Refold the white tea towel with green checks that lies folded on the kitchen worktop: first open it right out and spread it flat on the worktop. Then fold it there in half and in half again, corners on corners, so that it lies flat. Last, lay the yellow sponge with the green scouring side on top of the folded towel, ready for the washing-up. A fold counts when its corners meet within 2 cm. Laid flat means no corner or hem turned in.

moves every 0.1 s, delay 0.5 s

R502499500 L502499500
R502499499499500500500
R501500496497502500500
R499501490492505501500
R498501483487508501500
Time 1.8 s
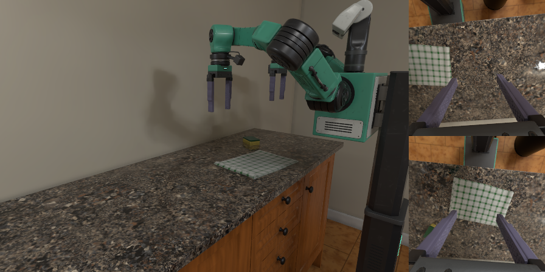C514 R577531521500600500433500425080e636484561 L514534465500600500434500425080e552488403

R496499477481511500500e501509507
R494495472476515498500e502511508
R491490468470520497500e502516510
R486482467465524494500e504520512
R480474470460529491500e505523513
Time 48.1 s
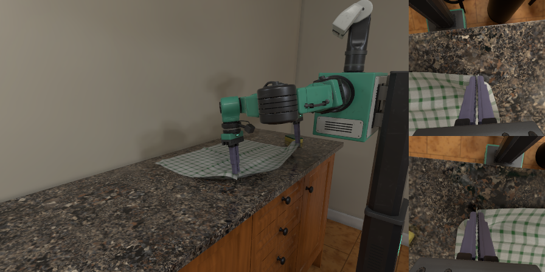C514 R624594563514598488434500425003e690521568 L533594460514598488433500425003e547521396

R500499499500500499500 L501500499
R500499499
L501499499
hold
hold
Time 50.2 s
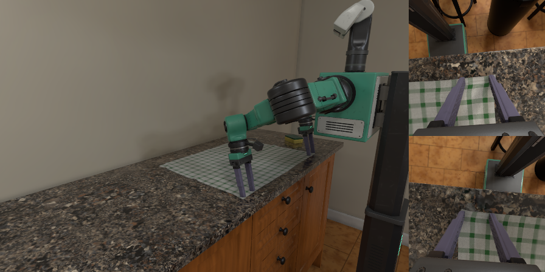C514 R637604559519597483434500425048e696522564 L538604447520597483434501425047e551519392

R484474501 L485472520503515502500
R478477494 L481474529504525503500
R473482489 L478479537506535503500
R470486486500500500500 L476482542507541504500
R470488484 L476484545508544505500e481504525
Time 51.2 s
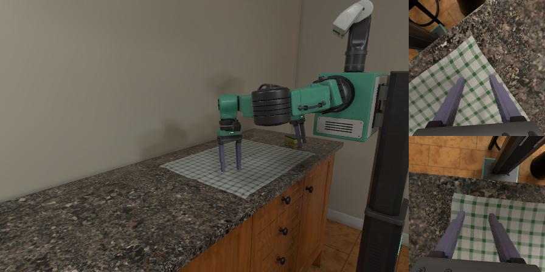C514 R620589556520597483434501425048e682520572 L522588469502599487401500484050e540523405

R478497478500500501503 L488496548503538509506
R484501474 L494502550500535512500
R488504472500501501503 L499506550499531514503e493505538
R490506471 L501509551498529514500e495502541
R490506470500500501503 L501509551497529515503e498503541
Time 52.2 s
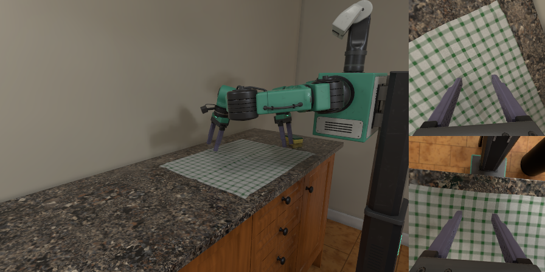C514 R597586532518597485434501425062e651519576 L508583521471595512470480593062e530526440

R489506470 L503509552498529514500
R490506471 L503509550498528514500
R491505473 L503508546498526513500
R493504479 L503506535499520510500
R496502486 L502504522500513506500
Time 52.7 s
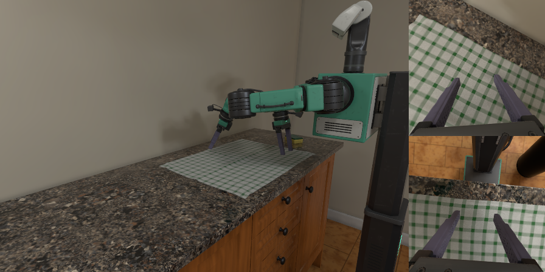C514 R591590516519597485434501425068e636522573 L509588549457587525528486595068e534529460

R499501493 L501502510500507503500
hold
L501500499
hold
hold
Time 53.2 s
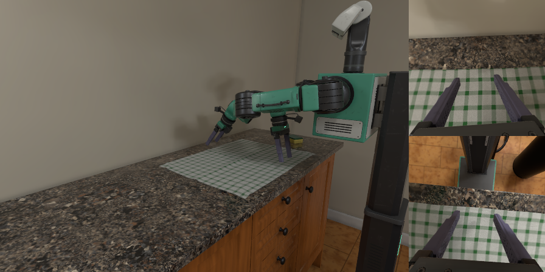C514 R586593504518597484434501425068e625524567 L509592571454579539564500576068e541531474

hold
hold
L501500498
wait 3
R502515500500500500478 L492514508500500500478
R504530500e501512499 L484529516
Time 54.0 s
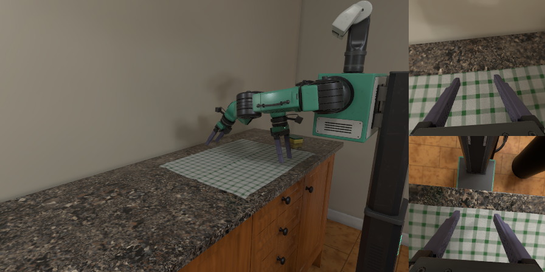C514 R586593503518597484434500425068e625525567 L509592572454579541566500575068e541531474

R503529500e499509498 L488529513
R501519500e499508498 L496519505501500501500
R501510499e500506499 L501508499
L502504497
R501503499500500500490 L500504498500500499490
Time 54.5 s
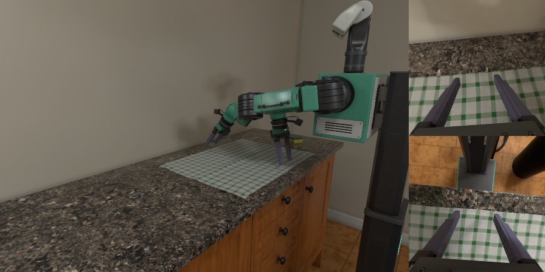C514 R587599503519597484434500425064e625527567 L506599575454579540566500575048e546535479

R501503499
L500504500
hold
R501503499499500499490 L500504500499500500490
hold
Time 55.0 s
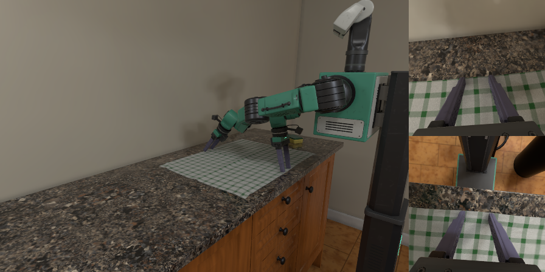C514 R587604503518597484434500425037e625529566 L505603576453578541566500575037e549537481

L500504500500500499500
R501503499500500500500
R502503499500500500490 L500504499500500499490
L500504499500500499490
hold
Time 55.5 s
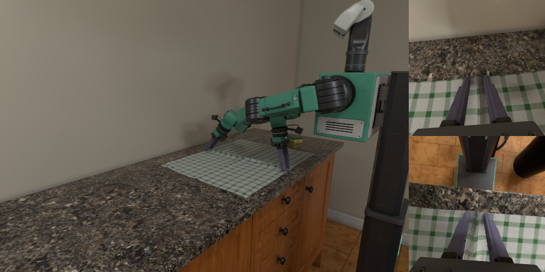C514 R587604503518597484434500425027e625529566 L505603576453578541566501575027e550537482

hold
R502503499500500499491 L500504500499500500492
L499504500
hold
hold
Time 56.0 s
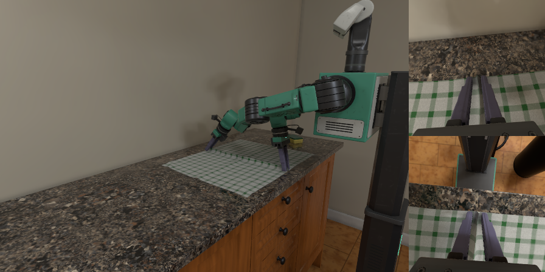C514 R587604503518597484434500425018e625529566 L504603576454578541566500575017e549537482

R502503499499500500495
hold
R502503499500500499500 L499504499
hold
hold
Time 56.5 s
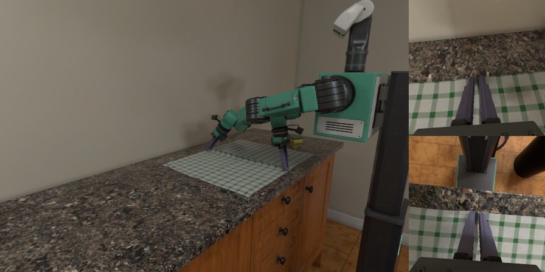C514 R588604503518597485434500425008e625529566 L504603577453578541566500575009e550537482

hold
hold
hold
hold
hold
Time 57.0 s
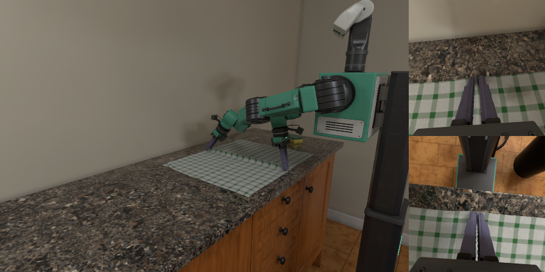C514 R588604503518597484434500425003e625529566 L504603577453578541566500575009e550537482

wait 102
R502501499 L499502499
R502498499 L499500499
R501497500 L500498499500500500495
R501495500 L500496499
R501489500 L500489498
R501483502501499500500 L499482497501499499500
R501473509502496499500 L494472495502496499500
R500465518503493498500 L487464493503493498500
R499461527505490497500 L481460491505490498500
R498460533506487496500 L477460489506487497500
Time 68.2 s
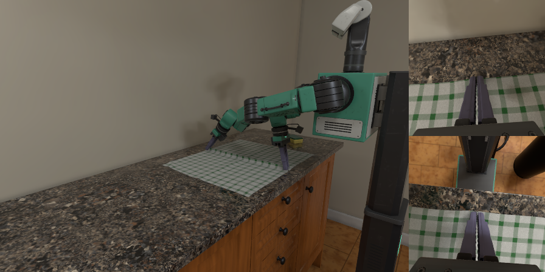C514 R588601503518597484434500425003e626528567 L504601577454579541566500575003e549536482

R498459536507486496500 L475460488506486497500e494482496
R498459536507486496500 L475460487506486497500
R498460537507486496500e504470498 L475460487506486497500
R499460537507486496500e506460495 L475460487506486497500
R498459537507486497500e508456492 L475460488506486497500
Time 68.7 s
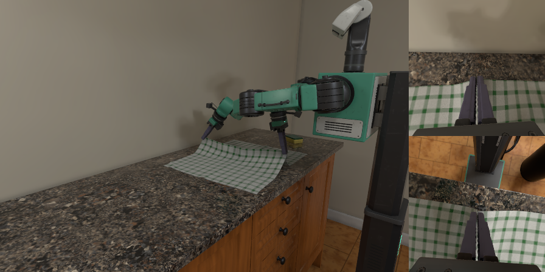C514 R587584514523597493445507416003e628518569 L496583573451577540554492584003e543529477

R497460537508486497500e508459489 L476460488507486497500
R494463538509486498500e507462486 L479463487508486499500
R490467540509485499500e507465484 L482468485508485500500
R484473543510484500500e504476487 L486473484509484501500
R480478546512483502500e501493496 L489477483511483502500
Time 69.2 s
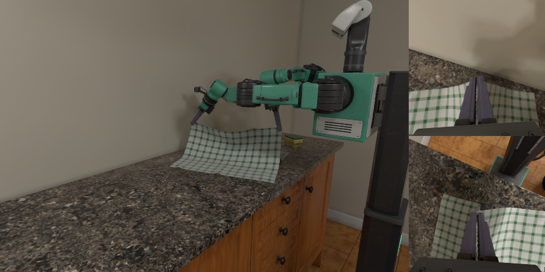C514 R585560536528595513472521406003e632501567 L480560567445576534528478593003e542520477

R477481547513483503500 L492480483512483503500
R475483548513482504500 L493481483512483504500
R474483548513482504500 L493481483511483504500
R475482548513482504500 L493481483511483503500
R475482547513482504500e504502503 L494481482512483503500
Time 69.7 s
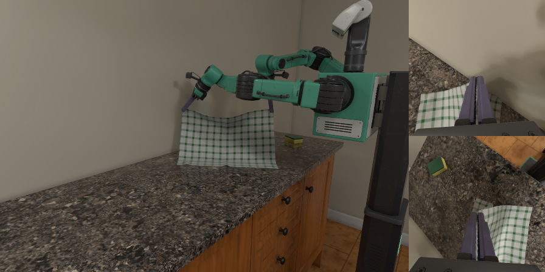C514 R578546557522591534496536407003e635486562 L472546560437571531504463593003e540515474

R474482546513482505500e504502503 L494481482512483504500
R473481546513482505500e504504504 L494481481511482504500
R473481546513482504500e504506505 L494481482511482503500
R474482546512482504500e504507506 L494481483512483503500
R474482545512483505500e503508506 L494482483512484504500
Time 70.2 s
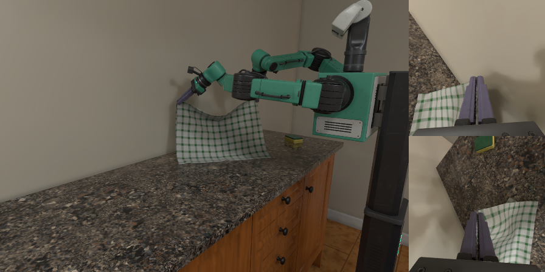C514 R565536582503582557521555419003e637488563 L468536551424561523479444580003e536514467

R475484540511484505500 L495484485510485504500
R477487533510486504500 L496487488508487503500
R479491525508489504500 L498490493506490503500
R481495519505492504500 L498493497504492504500
R482497516504494504500 L499495498503494503500
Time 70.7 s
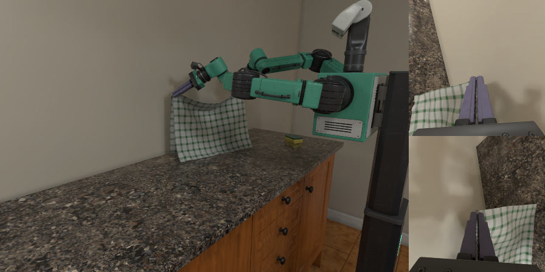C514 R550526607477568570538572442003e639490565 L464526542415552510462427556003e536513467

R483497513503494504500 L499496499503495503500
R488499509502495503500 L500497499502496502500
R493499505502497502500 L501498499501498502500
R497499502 L501498498501499501500
hold
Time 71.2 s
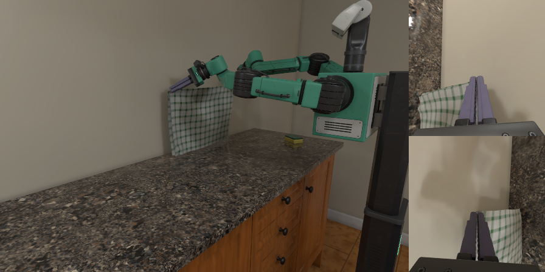C514 R539521621461557572543581459003e637494567 L462522539411546500458419541003e538512471

hold
hold
hold
hold
hold
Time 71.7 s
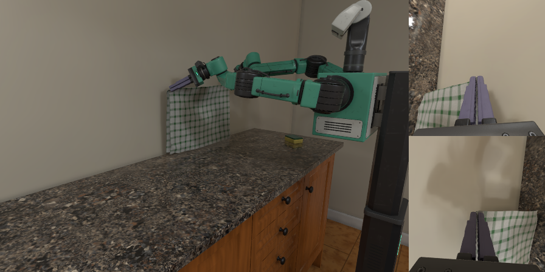C514 R535521624456555571542583463003e635495567 L462521540410544497458417537003e540512473

hold
R501499498
hold
hold
hold
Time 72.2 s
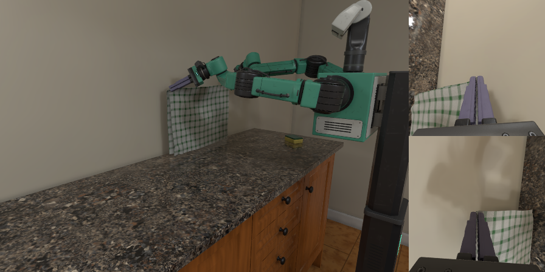C514 R535521624456555571542583463003e635495567 L462521540410544497458417537003e540512473

hold
hold
hold
hold
hold
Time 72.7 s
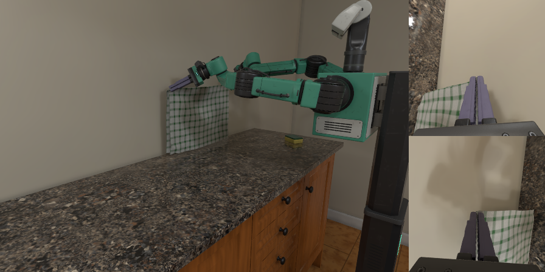C514 R535521624456555571542583463003e635495567 L462521540410544497458417537003e540512473

hold
hold
hold
hold
hold
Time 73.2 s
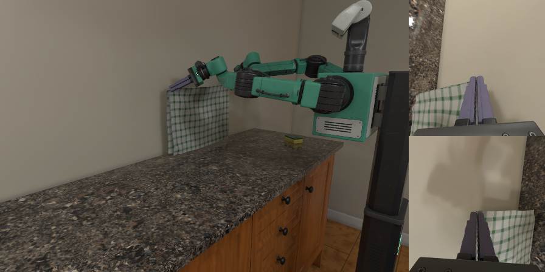C514 R535521624456555571542583463003e635495567 L462521540410544497458417537003e540512473

hold
hold
hold
hold
hold
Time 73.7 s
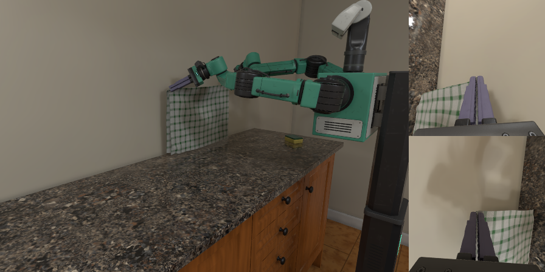C514 R535521624456555571542583463003e635495567 L462521540410544497458417537003e540512473

hold
hold
hold
hold
hold
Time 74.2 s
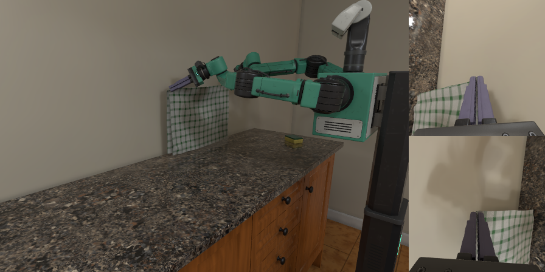C514 R535521624456555571542583463003e635495567 L462521540410544497458417537003e540512473

hold
hold
hold
hold
R504506496500500500500 L504506496499500499500
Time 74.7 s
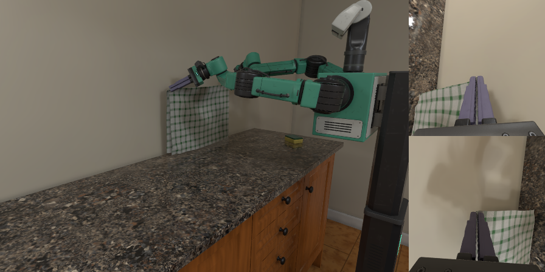C514 R535521624456555571542583463003e635495567 L462521540410544497458417537003e540512473

R508515493499500499500e504500502 L508514492498500498500
R513526489497500497500 L513525487498500497500
R519533484496500496500 L518534483497500496500e488512479
R523538479496500496500 L523538478497500496500
R526538476497500496500 L526539475496499496500
R528537475497500496500 L528539474497499497500
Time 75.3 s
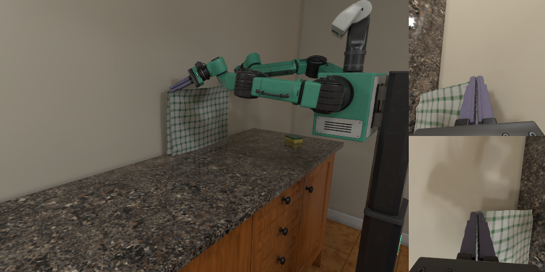C514 R536524623456555571543582462003e637495568 L463524539411545497457418538003e538514471

R530537475497500497500 L529538474497500497500
R530537474497500497500 L529537473497500497500
R529537474497500497500 L529537473497499496500e497513481
R528537474497500496500e514516505 L529537473497499496500
R529537474497501496500e513518505 L529537473497499497500
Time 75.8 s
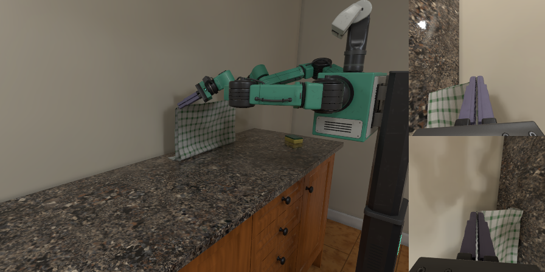C514 R548543612460562568548577458003e647499572 L475544528414550494452423543003e532522458

R529536474498501497500e512520504 L529538474497499497500
R529535474498500497500e515522504 L529537474498499497500
R529535474498500497500e514526503 L529536472498499497500
R530534473498500498500e514525501 L530534472497500497500
R530533473498500498500e515526499 L531534472497500497500e503508493
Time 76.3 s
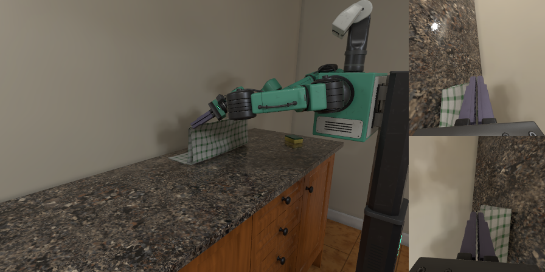C514 R564564599464568564552572454003e656507575 L490563514416554492449428546003e531530446

R530533473498500498500e514526498 L530533472498499497500e504513488
R530533473498500498500e513525497 L530532472498499498500e506517487
R531531472498500497500e514524495 L531532472498500498500e506516489
R531527472e515523494 L531527472498500498500
R529522473499500499500e515520493 L529522473e502505494
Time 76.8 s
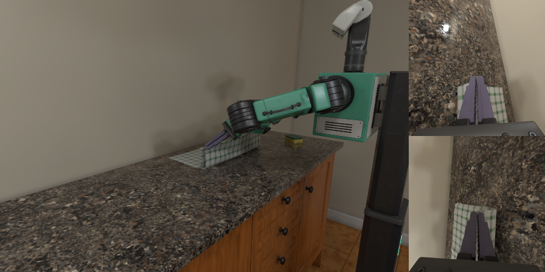C514 R579582585467571562555568452003e665520576 L506582501419558490445432549003e532536438

R520513480e514519492 L521513481e497495501
R511506488e514521490 L512506489e495491505
R507503492e517526486 L507503493e496491506
R507502496e517523485 L506502494e497493505
Re511513491
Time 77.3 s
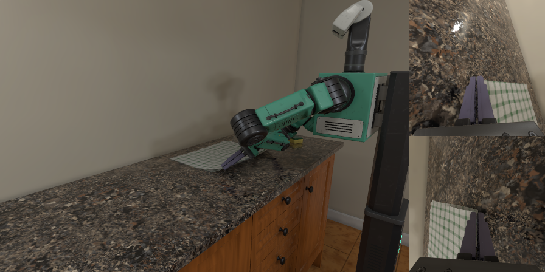C514 R595598571469574560557565450003e673533573 L522598486421560488443435551003e534543432

R503500499
L500499499500499499500
hold
hold
hold
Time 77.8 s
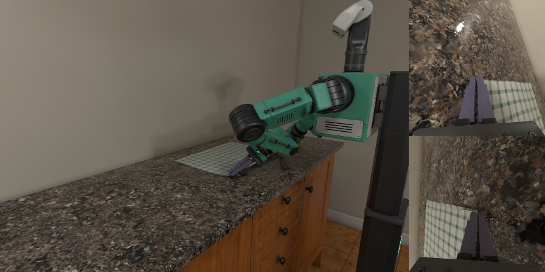C514 R599600567469574560557565449003e680543567 L526600483421560488443435551003e533539434

R499498500500500500510 L499498501500500500510
R498496501500500500523 L498496502500500500523
R497495503 L497495503
R497495503e500503498 L497495502
R498497501e502508495 L498497501
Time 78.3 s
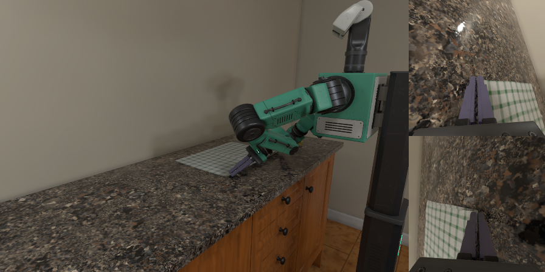C514 R599600567469574560557565450003e681543567 L526600483422561487442436550003e533539434

Re505513491
R501499499500500500500e506516488
Re507518486
Re506519485
Re506519483
